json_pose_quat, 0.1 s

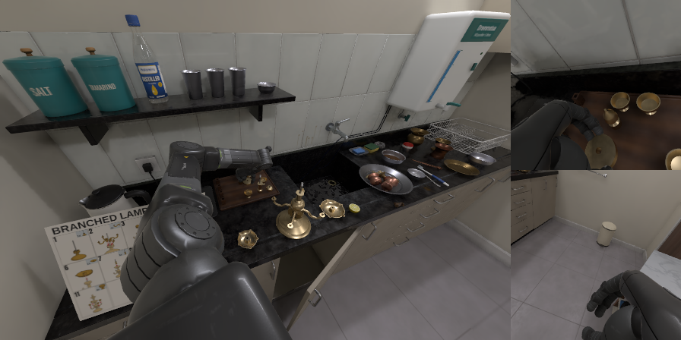R 96 -731 222, 9 32 -94, 96 -27 0, 19, tips 15 30 124, 23 64 125, 7 64 125, -10 40 66, -22 39 59. L 359 653 82, 13 8 -99, 51 -86 0, 39, tips 15 -19 124, 24 -73 125, 6 -73 125, -10 -41 57, -22 -41 51. Base. Head 57 38. Camera 36 73 667, 43 66 -62, 84 -54 0
{"right": {"position": [0.096, -0.731, 0.222], "rotation": [0.100, -0.787, -0.594, -0.135], "gripper": 0.019, "thumb": [0.015, 0.030, 0.124], "index": [0.023, 0.064, 0.125], "middle": [0.007, 0.064, 0.125], "ring": [-0.010, 0.040, 0.066], "little": [-0.022, 0.039, 0.059]}, "left": {"position": [0.359, 0.653, 0.082], "rotation": [0.020, -0.962, -0.262, -0.073], "gripper": 0.039, "thumb": [0.015, -0.019, 0.124], "index": [0.024, -0.073, 0.125], "middle": [0.006, -0.073, 0.125], "ring": [-0.010, -0.041, 0.057], "little": [-0.022, -0.041, 0.051]}, "base": [0.000, 0.000, 0.000], "head": [0.998, 0.663]}

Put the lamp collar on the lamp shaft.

{"right": {"position": [0.096, -0.732, 0.221], "index": [0.023, 0.063, 0.125], "middle": [0.006, 0.064, 0.125], "ring": [-0.010, 0.040, 0.065]}, "left": {"position": [0.366, 0.631, 0.125], "rotation": [0.014, -0.982, -0.177, -0.069], "gripper": 0.024, "thumb": [0.016, -0.035, 0.122], "index": [0.023, -0.064, 0.123], "middle": [0.006, -0.064, 0.123], "ring": [-0.011, -0.042, 0.056], "little": [-0.021, -0.042, 0.051]}}
